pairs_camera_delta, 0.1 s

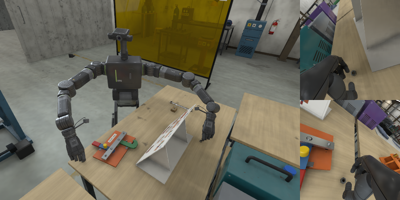R -385 324 882, -6 83 56, 62 47 -63, 16, tips 17 26 106, 17 69 107, 6 44 74, -10 40 66, -22 39 60. L 364 261 1081, -6 83 56, 33 -51 79, 16, tips 17 -25 106, 17 -69 107, 6 -43 75, -10 -40 66, -21 -39 60. Base. Camera 818, 6 -83 -56

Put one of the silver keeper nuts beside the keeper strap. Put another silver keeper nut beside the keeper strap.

R: position x=-1 y=-1 z=+0 grip=-1 thumb thumb_x=+0 thumb_y=+0 thumb_z=+0 index index_x=+0 index_y=+0 index_z=+0 middle middle_x=+0 middle_y=+0 middle_z=+0 ring ring_x=+0 ring_y=+0 ring_z=+0 little little_x=+0 little_y=+0 little_z=+0 | L: position x=-1 y=+0 z=-1 grip=-1 thumb thumb_x=+0 thumb_y=+1 thumb_z=+0 middle middle_x=+0 middle_y=+0 middle_z=+0 ring ring_x=+0 ring_y=-1 ring_z=-1 little little_x=+0 little_y=+0 little_z=+0 | base forward=+0 left=+0 turn_left=+0.0
